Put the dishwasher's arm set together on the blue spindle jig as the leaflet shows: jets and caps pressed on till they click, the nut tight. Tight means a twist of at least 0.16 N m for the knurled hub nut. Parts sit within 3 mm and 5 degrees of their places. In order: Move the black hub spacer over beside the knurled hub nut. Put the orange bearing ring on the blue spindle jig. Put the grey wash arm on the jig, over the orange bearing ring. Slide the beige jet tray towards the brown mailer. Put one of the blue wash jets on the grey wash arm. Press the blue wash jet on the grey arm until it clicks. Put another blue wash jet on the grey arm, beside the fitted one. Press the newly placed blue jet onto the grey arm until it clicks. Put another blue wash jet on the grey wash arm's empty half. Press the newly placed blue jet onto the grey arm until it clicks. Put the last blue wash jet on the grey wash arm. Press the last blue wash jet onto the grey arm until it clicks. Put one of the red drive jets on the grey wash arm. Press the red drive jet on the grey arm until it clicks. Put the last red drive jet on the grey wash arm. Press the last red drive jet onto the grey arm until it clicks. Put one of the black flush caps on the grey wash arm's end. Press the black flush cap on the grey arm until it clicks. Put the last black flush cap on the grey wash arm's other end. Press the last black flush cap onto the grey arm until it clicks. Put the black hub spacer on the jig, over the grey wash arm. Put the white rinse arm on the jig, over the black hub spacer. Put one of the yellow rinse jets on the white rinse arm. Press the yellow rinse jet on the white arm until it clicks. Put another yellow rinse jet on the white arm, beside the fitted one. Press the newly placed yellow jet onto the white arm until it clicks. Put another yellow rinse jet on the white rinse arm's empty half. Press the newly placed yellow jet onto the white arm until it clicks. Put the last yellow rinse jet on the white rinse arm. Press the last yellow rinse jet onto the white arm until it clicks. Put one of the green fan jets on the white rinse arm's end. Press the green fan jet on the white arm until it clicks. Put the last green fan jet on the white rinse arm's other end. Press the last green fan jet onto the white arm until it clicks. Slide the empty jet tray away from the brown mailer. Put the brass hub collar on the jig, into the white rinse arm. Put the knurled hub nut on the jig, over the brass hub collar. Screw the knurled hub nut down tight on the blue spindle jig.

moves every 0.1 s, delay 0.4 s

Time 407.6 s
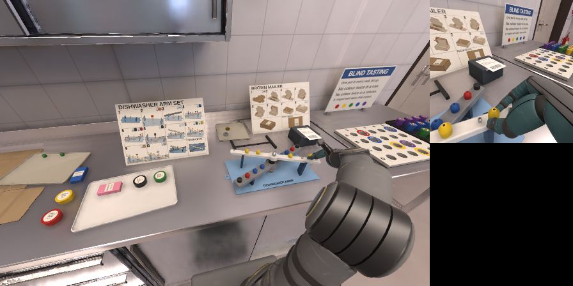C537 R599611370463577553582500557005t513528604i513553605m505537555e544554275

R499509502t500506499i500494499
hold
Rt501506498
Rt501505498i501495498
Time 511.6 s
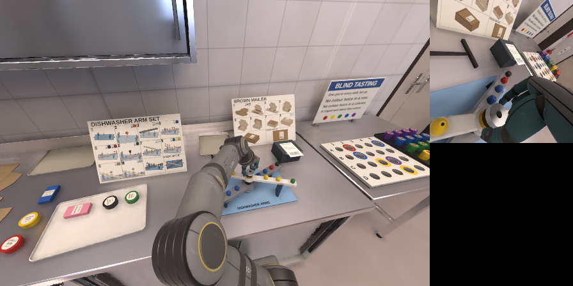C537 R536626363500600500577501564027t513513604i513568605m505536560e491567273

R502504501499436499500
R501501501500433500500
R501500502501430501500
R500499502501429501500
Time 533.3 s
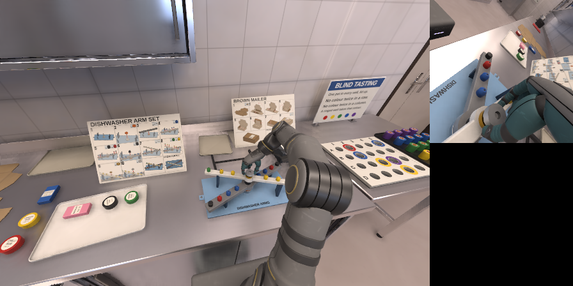C537 R536627362500600500402500481020t513516605i513560606m506536562e546562296

R499499500500527500500m500500497
R499499500500549500500i502481494
R500499500500563500500t502520494i501483494m500500497
R500499500500569500500t503518495i501486495
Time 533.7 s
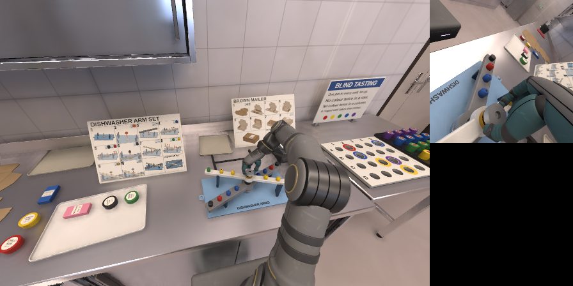C537 R536627362500600500402500480016t513519604i513557605m506536559e546562297

R500499500500570500500t502515497i501489497m500500497
R500499500501570500500t502513498i501491498
R500499499501567500500t503512498i501492498m500501498
R500499499501564500500t503511498
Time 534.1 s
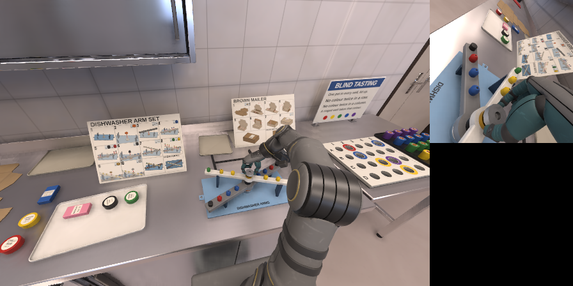C537 R535627363500600500403500524016t512518604i513556605m506536556e542557288

R499499500502560500500t504509498i502493498e471500472
R499498501502557500500t503507499m500501500e462503482
R498498501501557500500t504508498i502489497
R498499501501560500500t504512497i501485496e438513503
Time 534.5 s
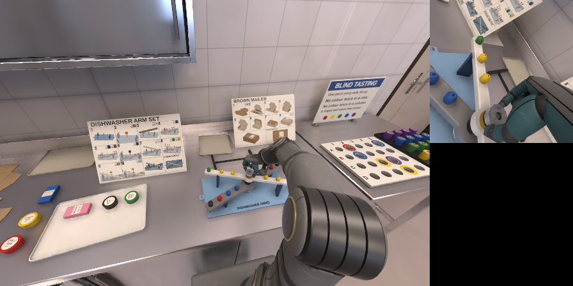C537 R536627363501600499450501587016t511518605i512558605m506536553e533553271

R499499501501564499500t504515496i501482495
R499500501500568498500
R499501500499570498500
R500502500499571499500t504512497i503484496
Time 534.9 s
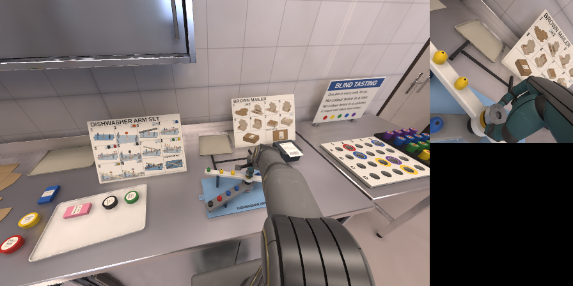C537 R536627362499600499524501597017t511520604i513559605m506538553e517554264

R499502500500571499500t503511497i503485496
R499502500500571499500t502510498
R499502500500564499500t501506499i501490498
R499502500499544500500t500501500i499498500
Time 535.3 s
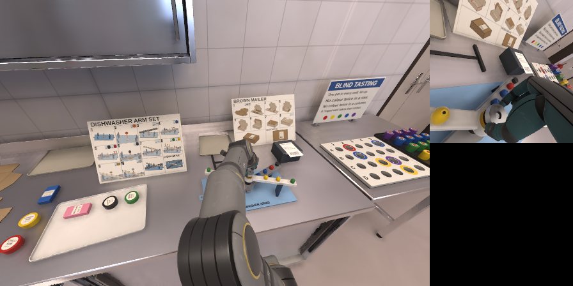C537 R536627362500600500586500552016t513521604i512560605m506538553e493566274

Rt500499500i499501500
Rt500498500
R499500500500495501500t500498500i500501500
R500499500500473500500t500497500i500502500
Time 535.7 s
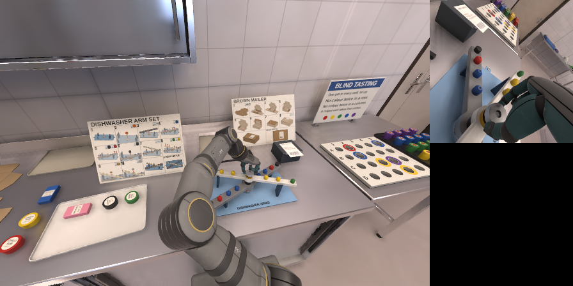C537 R536627363501600501597499476016t514520604i513560605m506538553e486579292

R500499500500452500500t500494500i500505499m500499502
R500499500500437500500m500499505
R500499500499432500500t499495500m500498506
R501499500500430499500i500501500m500499506
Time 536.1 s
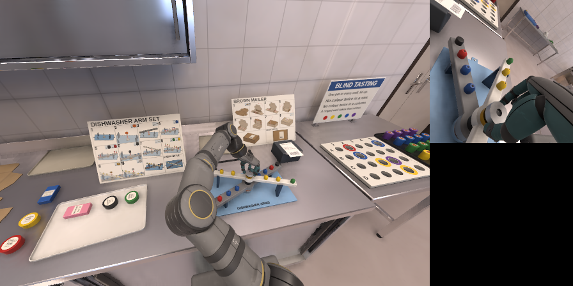C537 R536628362500600500594500467019t514519604i512563606m506538553e487580294

R501499500500430499500m500500505
R500501500500431500500
R500503500500433500500i500499500
R501505501499438500500
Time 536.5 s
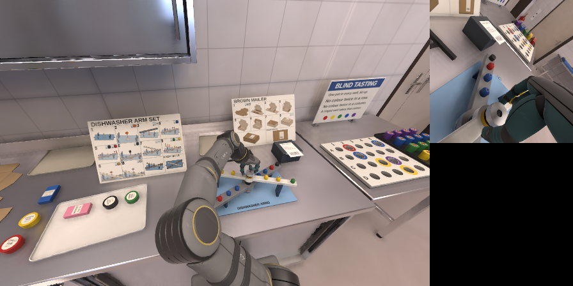C537 R536627363500600500592500538026t513513604i512567605m506536558e494565274

R502505501500442499500
R502503501500442499500
R502501501500439499500
R501500502500435500500
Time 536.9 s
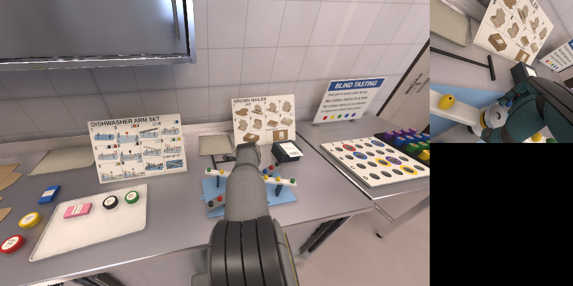C537 R535626363499600500545500589027t513512604i512567605m506536562e513555265

R501499502501432501500
R501498502501430501500
R501498501501429501500
R501498501500429501500t500505500i500495500
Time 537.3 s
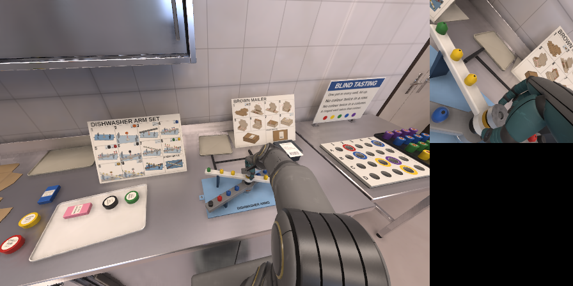C537 R536628362501600498469502595027t513512604i512567605m506537562e531552269

R501499500499429501500
R502499500499440500500
R502499500500462500500t500499500i501496500
R501499500500482500500i500496500
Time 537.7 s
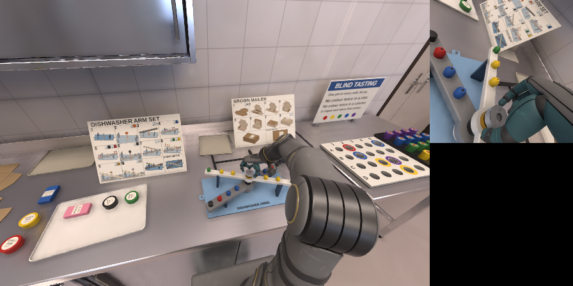C537 R535628363501600500415501553027t513512604i512567605m506537562e538554281

Ri500496500
Rt500506500i501497500
Rt501514498i502489498m500500498
Rt501522495i502482495m500500497
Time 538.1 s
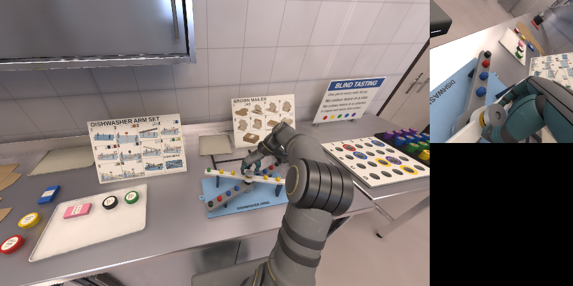C537 R536628362500600500401500485022t513515604i512562605m506537562e545561295

Rt501521495i502481494
Rt502522494i503479493m500500497
Rt503520495i503481494m500500497
R500500500t502513498i502488497
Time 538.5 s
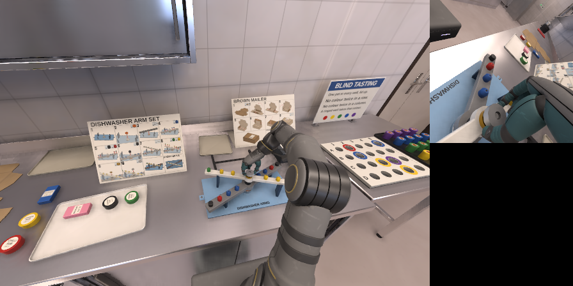C537 R536628362500600500402500480019t513517604i513558605m506537561e546562297

Rt502510498i501491498m500500497
Ri501491498
Rt502510498i501492498m500500498
Rm500500498
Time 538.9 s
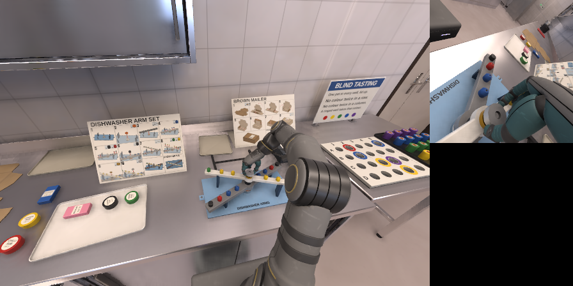C537 R536628362500600500402500480017t512517604i513558605m506537557e546562297

R500500500500503500500
R500500500500521500500
R500500500500543500500t502511498i501490498m500501499
R500500500500560500500t502512498
R500500499500567500500t503515497i501488497
R500500499501570500500t504517496i502486496
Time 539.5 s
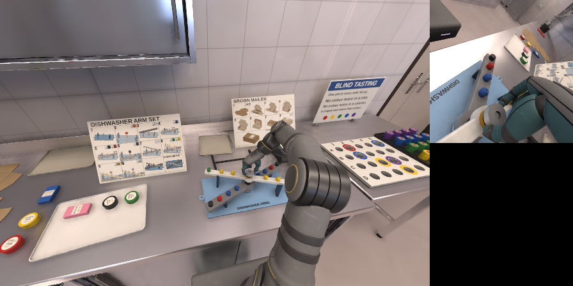C537 R536628362500600500402500481018t513517604i513558605m506537554e546562296

R500500499501570500500t504519495i502484495
R500500499501568500500t505521495i503482495
R500499499501566500500t505522494i503480493
R500499500502561501500e472500469
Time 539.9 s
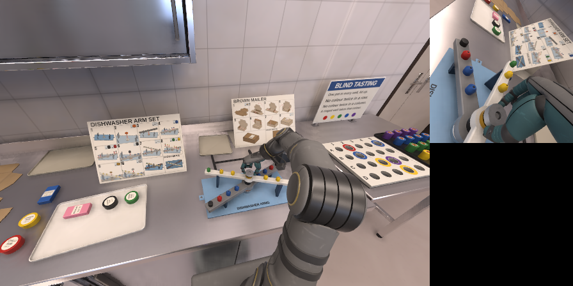C537 R536628363501600499411501546019t511517604i513558605m506538553e538554281

R499499500502557500500t505520495
R499499500502554500500t506518495i502481494e462505489
R498498500501556500500
R498499500501560500500t506515496i501483495
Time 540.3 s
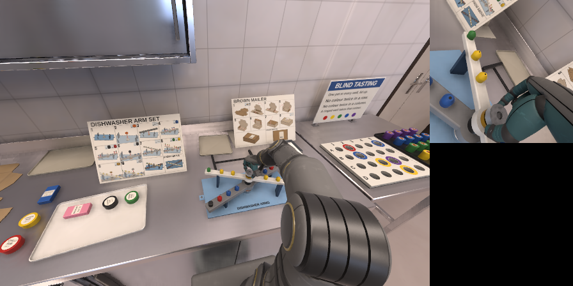C537 R536628362501600498470502596016t511519604i514559605m506538553e529552267

R499499500500565499500t505514497i500483495e434521519
R500500500500568498500t505512497i500483495
R500501500500570498500t504511498i501484496
R500501500500571499500t502509498i502485496
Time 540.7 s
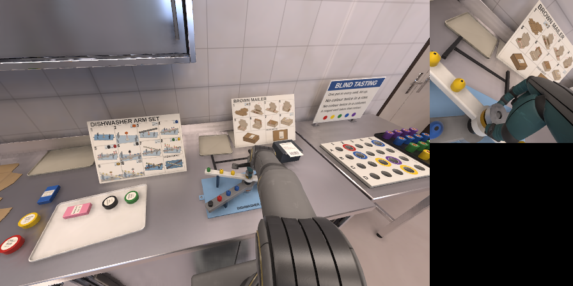C537 R536628362499600500534501594016t512520604i514559605m506538553e515554264

R499501500500571500500t501508498i502486497
R499502500500570500500t500507498i502488497
R499502500499554500500t500503499i501495499
R499501499499532500500t500499500i499500500
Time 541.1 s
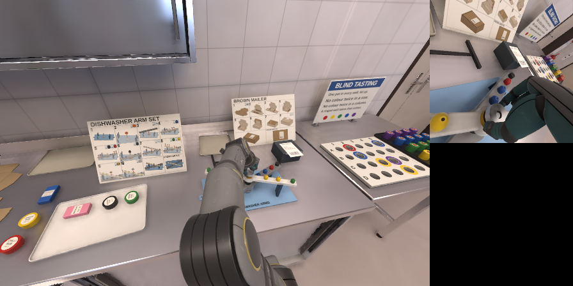C537 R536627362500600500590500543016t515521604i512560605m506538553e494565276

R499501499i499501500
R499500499500503500500t500498500i499501500
R500500500500484500500t500497500i500501500
R501499501500461500500t500495500i500503499
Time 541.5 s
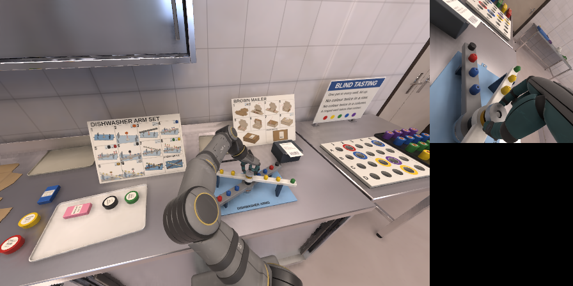C537 R536628362500600501597500476016t515521604i512561605m506538553e488576291

R501499501500441500500t499493500i501505499m500499504
R501499500500432500500i501505500m500498506e528457442
R500499500500429499500t498496500i501503500m500499507
R500500500500428499500i501500500m499500505
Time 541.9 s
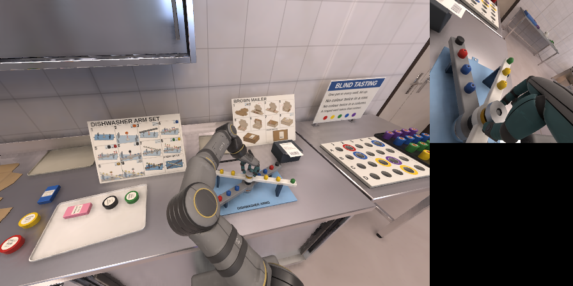C537 R536628362500600500595500469019t515519604i511563606m506538553e488577292

R500501500500431499500m499501504
R500503500499435500500
R500504500499439500500
R501504501499443499500
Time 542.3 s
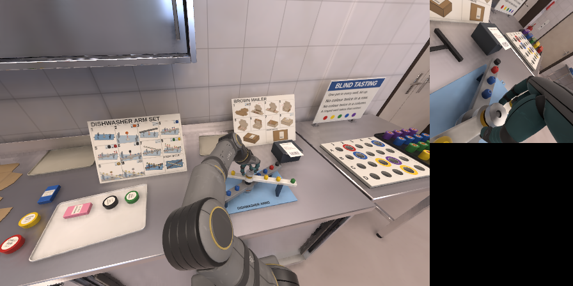C537 R536627363500600500587500549028t514512604i512568605m506536559e501561271

R502503501500445499500
R502502501500444499500
R502500501500440500500
R501499502501436500500t500505500i500495500
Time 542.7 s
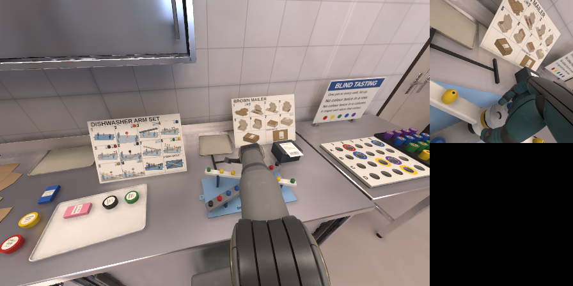C537 R535627362500600500529501596028t513512604i513567605m505537562e522553264

R501498502501432501500
R501498502501440501500
R502499501501461501500t500504500i500496500
R501499501500481501500t499499500i499496500
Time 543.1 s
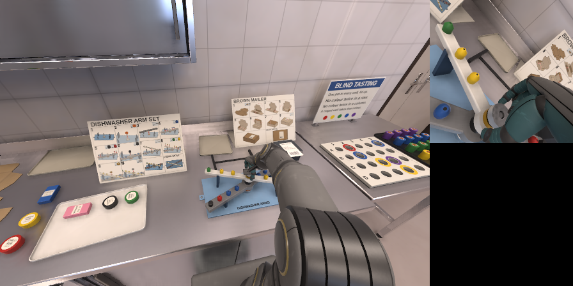C537 R536628362501600498473502596028t513512604i513567605m505537562e530552267

R501499500
Ri499496500
Rt500506500i501497500
R500499500500502500500t500501500i501500500
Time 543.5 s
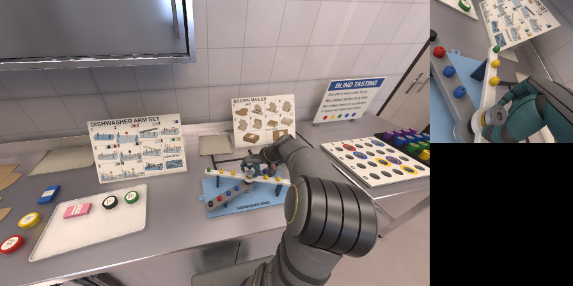C537 R536628362501600500419500558022t513516604i513562605m505537562e537554279

R500499500500519500500t500505500
R500499500500541500500i500495499
R500500500500550500500t501516497i501483496m500500498
R499499500501547500500t503527491i503473490m500500497
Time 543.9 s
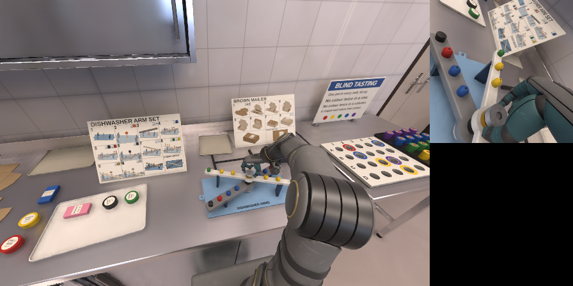C537 R536628362500600500416500554020t513515604i512559605m505537562e538554281

R500499500501541500500t504530489i504471488
R500499500501538500500t505530489i504471488m500500497
R499499500500537500500t507529489i501471487
R499499501500536500500t509528490m501500497
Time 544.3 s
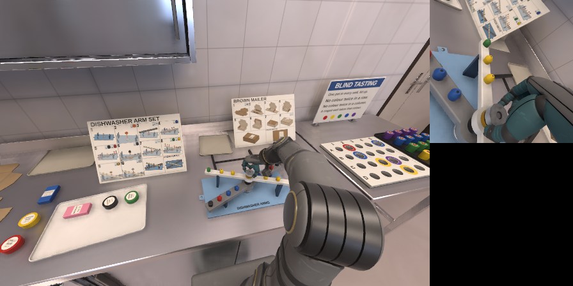C537 R536628362500600499439501579017t511518604i513558605m505537562e534553274

R500499501501536500500t511526491i502473489
R500499500501536500500t513523493i501476491m500500497
R501499500501536500500t514521494i501478492
R501499500500536500500t514519495i500480494m500500498
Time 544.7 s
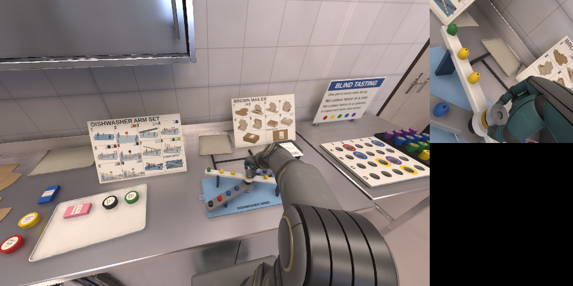C537 R536628362500600499481501598014t507520604i515557605m505537558e530552266

R500499500500530499500t515518495m500501498
R500499500500523499500t516519495
R504500498500518499500t508514496i501484495
R506500497499515500500t500506498i501487496
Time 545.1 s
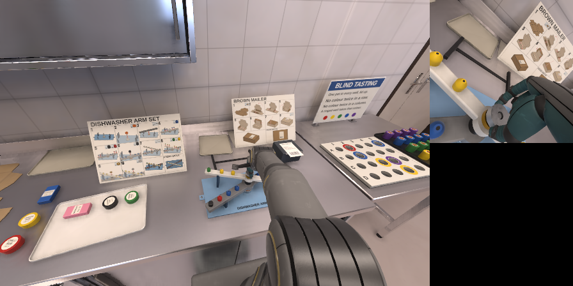C537 R536628362499600500526500596014t505520604i518557605m505537555e523553264

R506499496499514500500t495499500i501491497
R506499496499514500500t495498501i500492498
R506500495499519500500i500493498
R506500495499527500500t496502500i500491497
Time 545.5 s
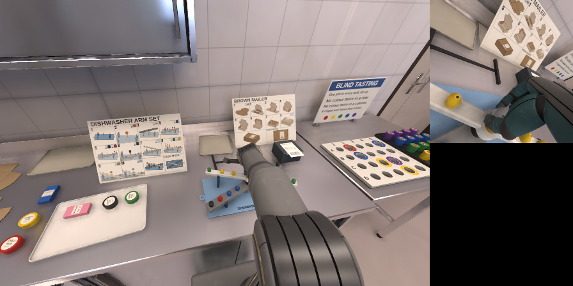C537 R535628363500600501550499586006t521528602i513555605m505538553e522553265

R506500495499533500500t496504499
R506499495500536500500t497503499
R507499494500531499500t498507498i499488497
R502498498500500500500t500509498i499487496
